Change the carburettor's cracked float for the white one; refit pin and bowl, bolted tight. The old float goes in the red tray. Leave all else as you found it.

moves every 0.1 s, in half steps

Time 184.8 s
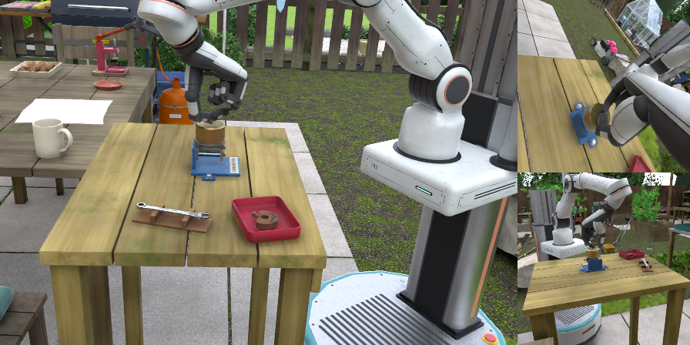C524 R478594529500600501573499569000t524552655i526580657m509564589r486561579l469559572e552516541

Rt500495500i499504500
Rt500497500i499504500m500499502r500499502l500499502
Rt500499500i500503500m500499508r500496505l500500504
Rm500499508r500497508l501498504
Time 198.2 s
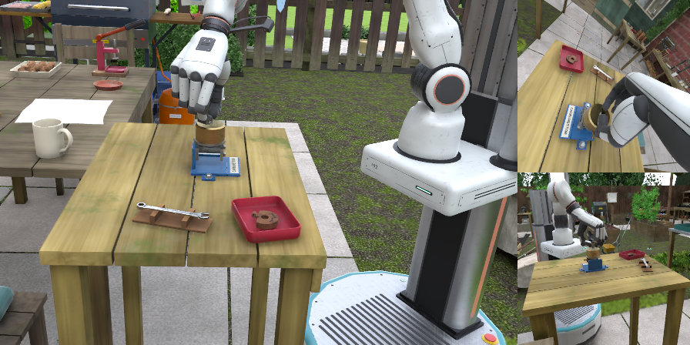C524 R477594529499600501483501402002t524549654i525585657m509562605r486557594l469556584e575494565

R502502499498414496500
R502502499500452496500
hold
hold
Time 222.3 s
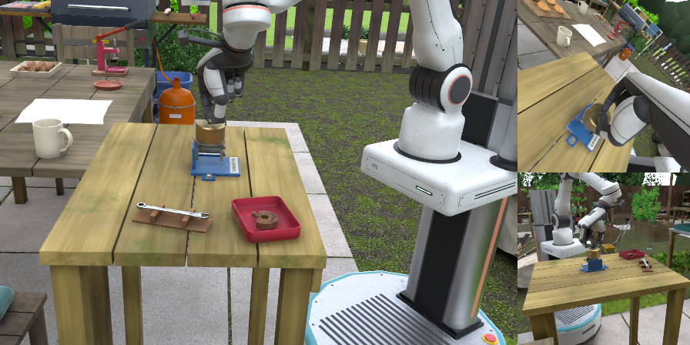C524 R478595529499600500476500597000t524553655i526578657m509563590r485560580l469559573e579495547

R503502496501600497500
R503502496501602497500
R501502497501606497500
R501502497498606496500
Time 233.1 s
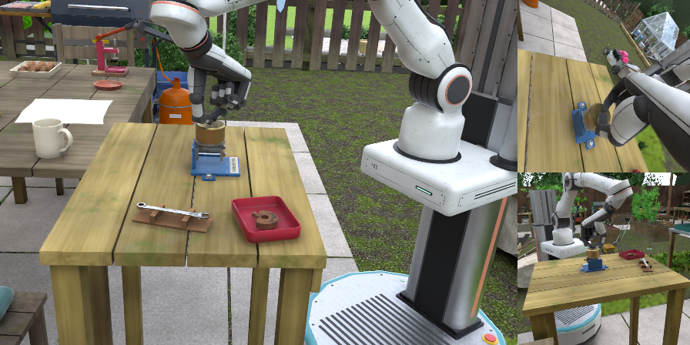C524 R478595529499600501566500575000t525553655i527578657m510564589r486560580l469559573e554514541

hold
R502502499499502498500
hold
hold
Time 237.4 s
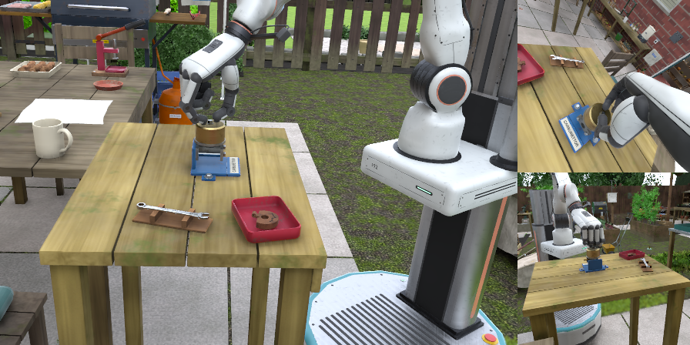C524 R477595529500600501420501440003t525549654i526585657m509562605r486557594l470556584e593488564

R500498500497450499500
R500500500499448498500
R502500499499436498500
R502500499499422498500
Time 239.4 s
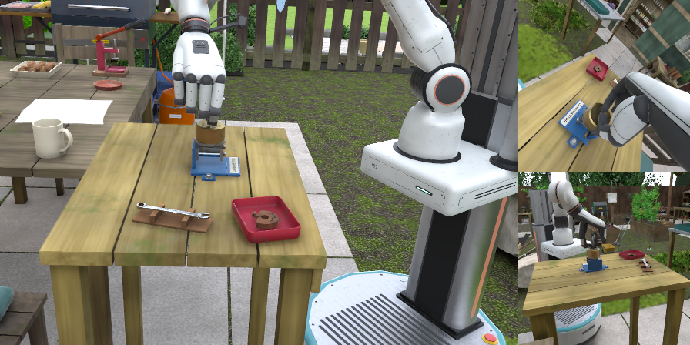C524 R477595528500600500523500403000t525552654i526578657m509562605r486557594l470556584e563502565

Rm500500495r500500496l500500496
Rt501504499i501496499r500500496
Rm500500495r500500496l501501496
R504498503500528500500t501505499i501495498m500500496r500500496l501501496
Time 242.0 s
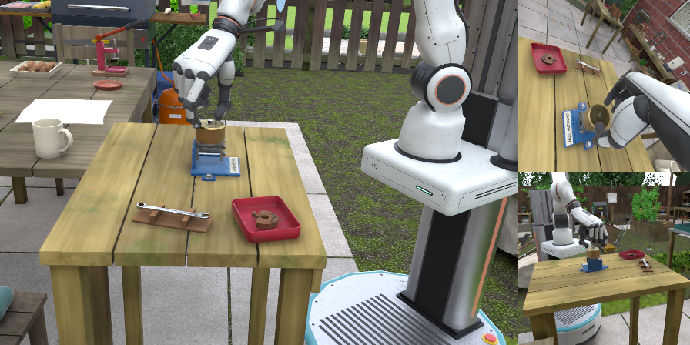C524 R477594529500600501444501417030t522533663i521607667m508562605r486558590l469555584e586490565

R502510504t500490503r500500503
R502504504t498490502r500500503
R504496503t496491501l501500500
R503480501t498494501r500499502
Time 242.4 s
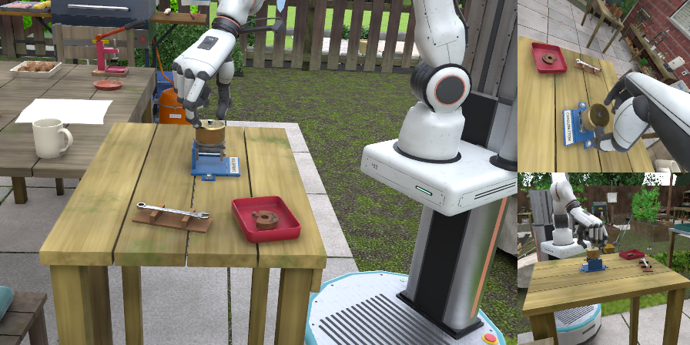C524 R477593529500600501444501417039t519524665i521607667m509562606r486558593l470555585e586490565

R503460501t501501501
R503464501
R503478501t502503500
R500490500
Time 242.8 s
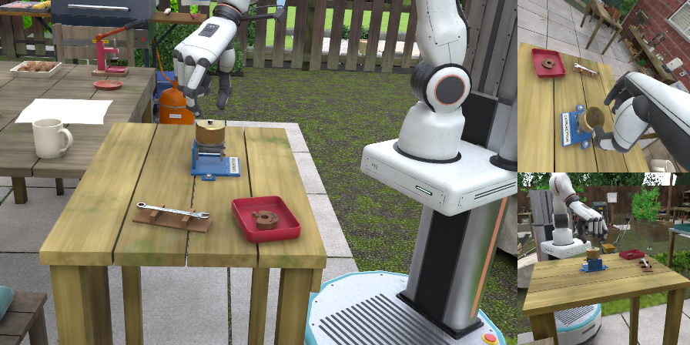C524 R477587529500600500444500417037t521526666i521607667m509562606r486557594l470555585e588489565

hold
hold
R503498501
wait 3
Rt500499501i500502502m500500501
Rt501491506i501511508m499501516
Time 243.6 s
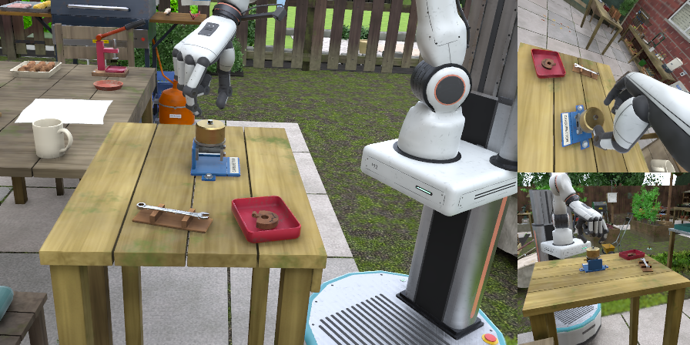C524 R477587529500600500444500417038t521525666i521609668m508562606r486557594l470555585e588489565

Rt501477510i504526511m498516545
Rt499468509i507534507m499558565
Rt498471504i508524503m501575554
Rt500483500i508510500m502561524
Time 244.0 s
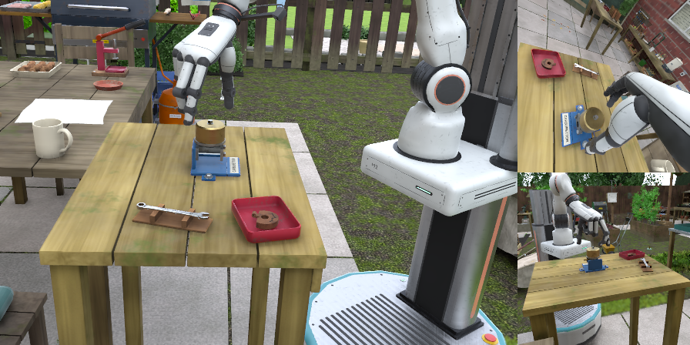C524 R477587529500600500444500417113t521493677i528643678m507612674r486557594l470555585e588489565

Rt501491498i506505499m502536503
Rt501496499m501517499
hold
R501496497t500510501i500492501m500490500
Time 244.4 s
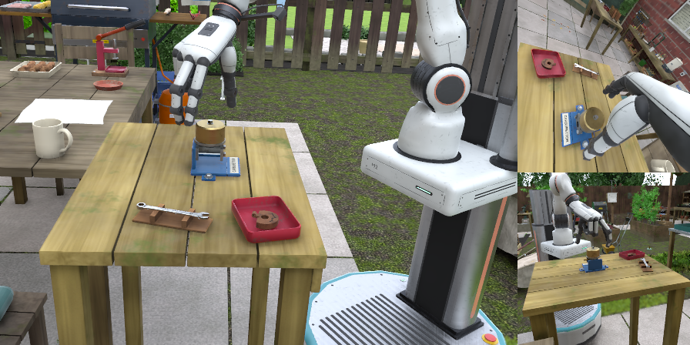C524 R477587529500600500444500417136t521484675i534648677m509649678r486557594l470555585e588489565

R500490491500498500500t500517501i500486501
R497484477500496500500t500515501i500486501m500488500
R495482455500492500500t500512500i500489500m500490500
R492486437500490500500t500512500i500489500m500488500
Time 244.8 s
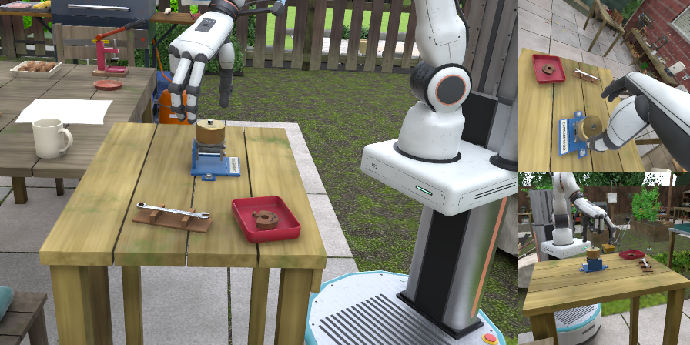C524 R476584524500600500447500415110t522502677i534632678m509634678r486557594l470555585e587489564

R491494426500490500500t500513500i500489500m500488500
R489500422498488501500t500512500i500489500m500488500
R488502421498488501500t500511500i500489500m500488500
R489506422498490501500t500510500i500489500m500488500
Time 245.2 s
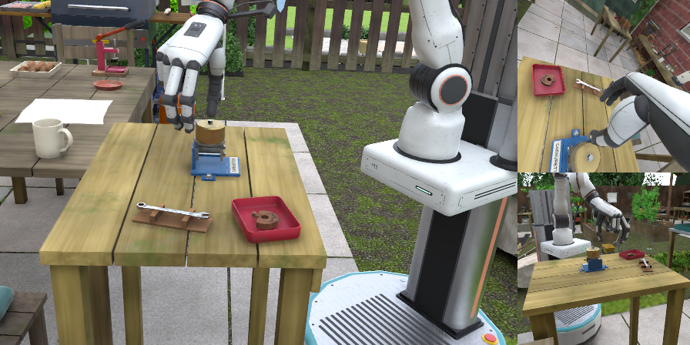C524 R473584505500600501456501410075t522519677i533615678m509616678r486557594l470555585e580492560

R492514423498488501500t500509500i500488500m500488500
R491524426498488501500t500509500i500488500m500488500
R491534430498490501500t500509500i500487500m500488500
R491540435496490502500t500509500i500487500m500488500
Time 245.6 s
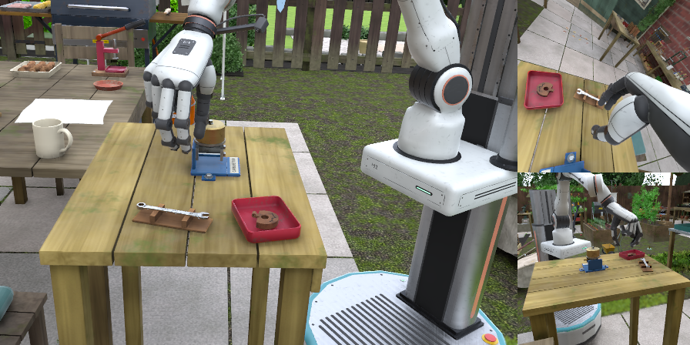C524 R470590488501600501463502407049t522530677i534600678m509601678r486557594l470555585e572497553

R491542435496488502500t500509500i500487500m500488500
R489542436498488501500t500510500i500494500m500495500
R489544436498490501500t500510500i500496500m500495500
R491542439496490502500t500504499i500495499m500497499r500500499l500500499
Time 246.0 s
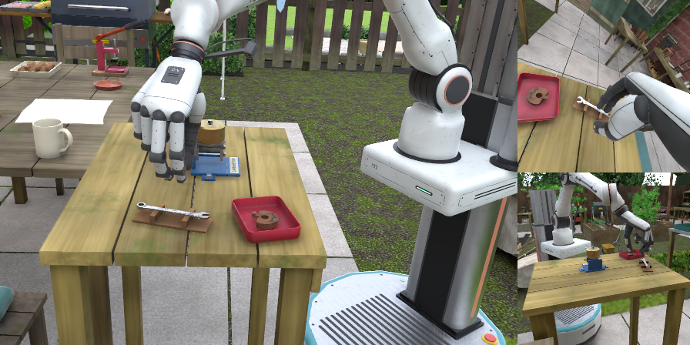C524 R468600474501600501472501404028t522541677i534590678m509592678r486557594l470555585e563504546

R493540443497490504500t499500500i500498500m500499500r500501500l501500500
R493532452499492503500t500501500i500499500m500499500l501500500
R495522469498494501500t501512497i499496498m500495498r500501498l500500498
R499510485t500501500i500501500m500499500r499500500l499500500
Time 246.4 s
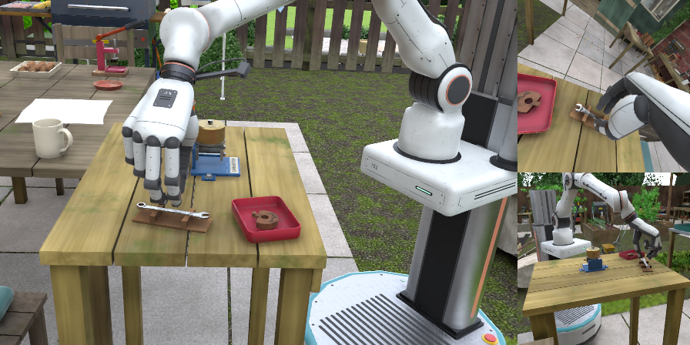C524 R466607465501600501477501403018t522547675i533586677m509588677r486558593l470556583e558511540

R500502496t500502500i500499500m500499500
Rt500506499i500497500m500498500r500500497l500501498
Rt500498501i500502500m500501501r500500501l501500501
hold
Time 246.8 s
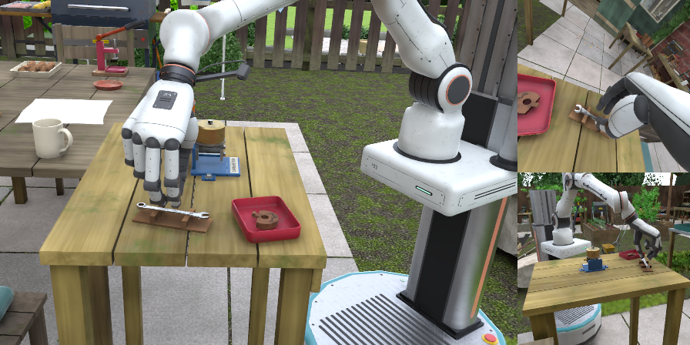C524 R466607464500600500477500403018t522548676i533586677m509588677r486557592l470556584e557511540

hold
R501502502
R501506502
R501514502
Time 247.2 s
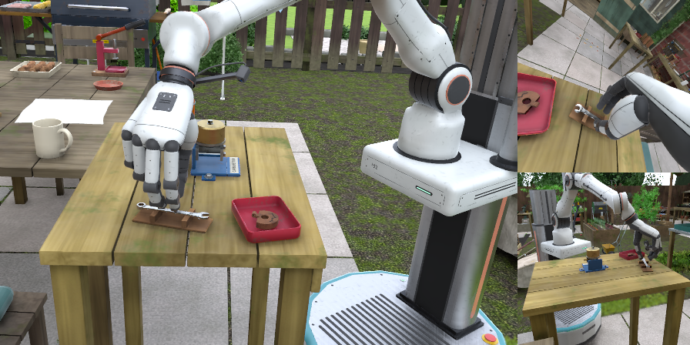C524 R466608464500600500477500403024t522544677i533589678m509589678r486557594l470555585e557511540

R501520502
R502524504
R502520504
R501514502
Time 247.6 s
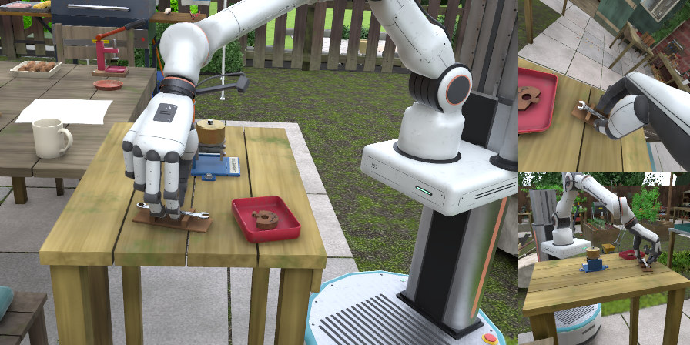C524 R466613464500600500477500403024t522544677i533589678m509589678r486557594l470555585e556513540

R500508500
R501504502
R501500502
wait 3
R501500502
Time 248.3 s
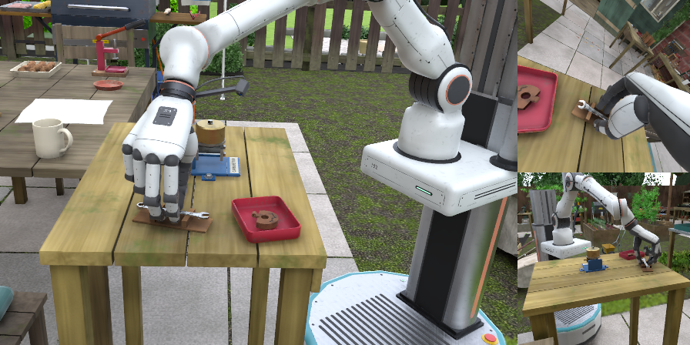C524 R466614464500600500477500403024t522544677i533589678m509589678r486557594l470555585e556513539

R501502502
R501504502
R503504501
R503502501
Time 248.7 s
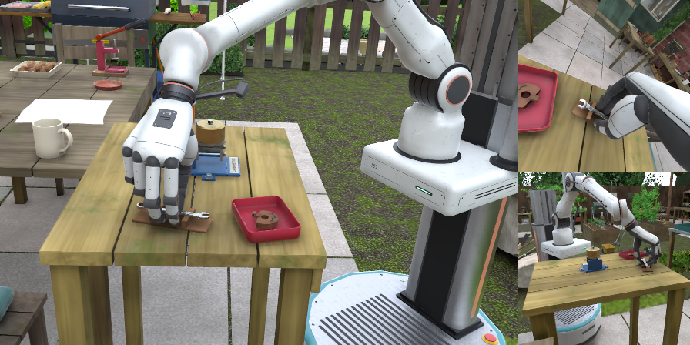C524 R466615464500600500477500403024t522544677i533589678m509589678r486557594l470555585e555513539

R501502502
R501504502
R501498502
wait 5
R503494501
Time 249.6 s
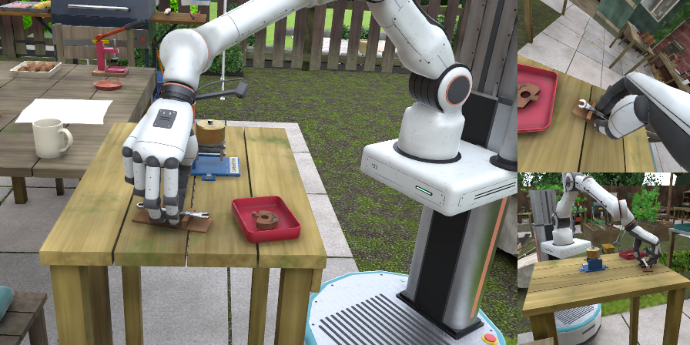C524 R466615464500600500477500403024t522544677i533589678m509589678r486557594l470555585e555514539

R503492501
hold
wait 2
R501498502t500506500i500496500m500495500
hold
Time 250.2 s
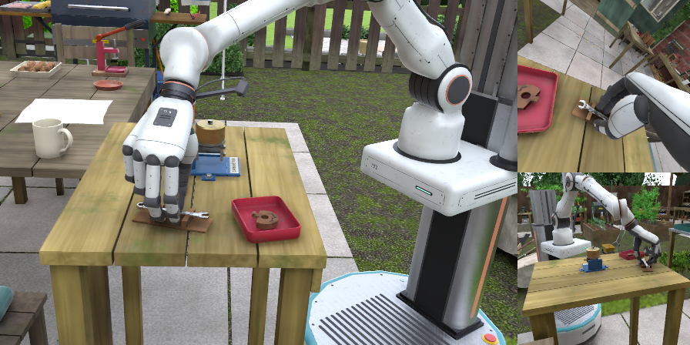C524 R466615464500600500477500403023t522544677i533589678m509588678r486557594l470555585e556513539

Rt500506500i500496500m500494500
Rt500505500i500496500m500494500
Rt500505500i500496500m500495500
Rt500505500i500496500m500494500
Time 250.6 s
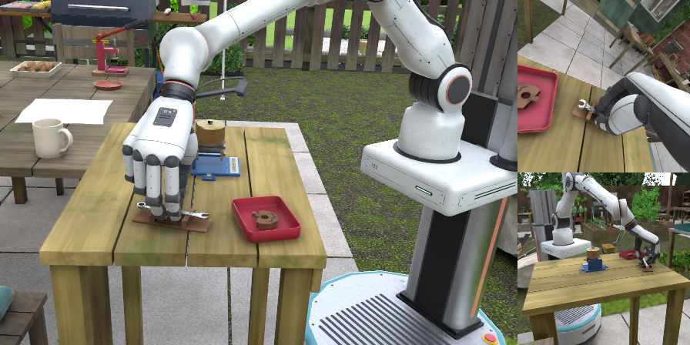C524 R466615464500600500477500403009t522551677i533583678m509581679r486557594l470555585e556513539

Rt499500499i500496500m500500499
Rt500503499i500499500m500498499
Rt500508498i500499499m500497498r500500497l500500498
Rt501511497i499498499m500494498r500500496l501500496
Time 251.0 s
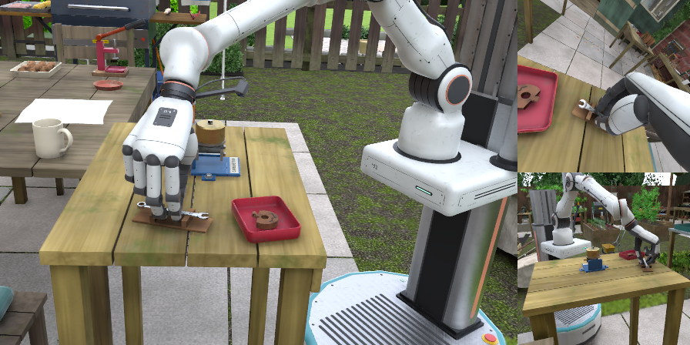C524 R466615464500600500477500403008t522552677i534582678m509581678r486557594l470555585e556513539

Rr500500496
Ri499496498r500500496l501501496
Ri499495498r500500496l501501496
Rr500501496
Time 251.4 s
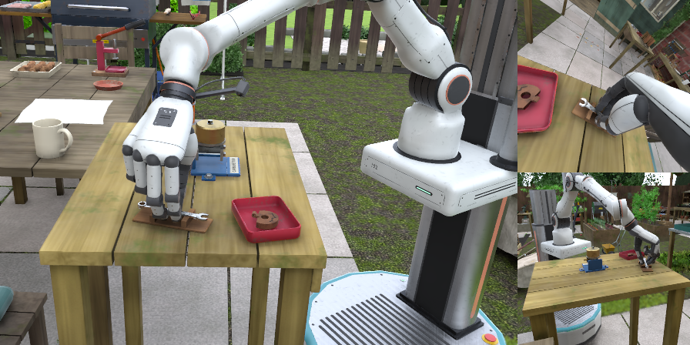C524 R466615464500600500477500403006t522553677i533582678m509580678r486557589l470556580e556513539

Rr500501496l500501497
Ri500496499r500501496l500501497
hold
Rr500501496l500501497
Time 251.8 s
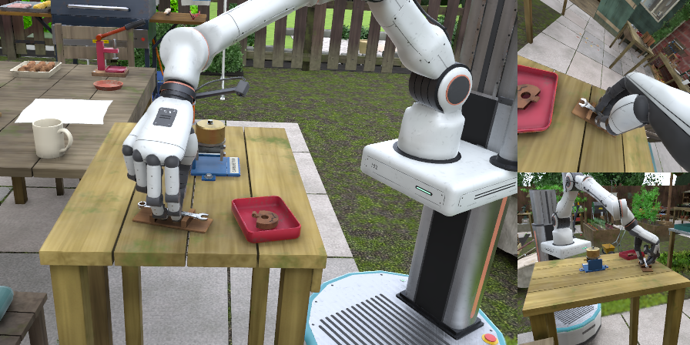C524 R466615464500600500477500403006t522553677i534582678m509580678r486558583l470558575e556513539

hold
R501492502
R501480502r499502498l500501499e500482500
R501464502e499464498
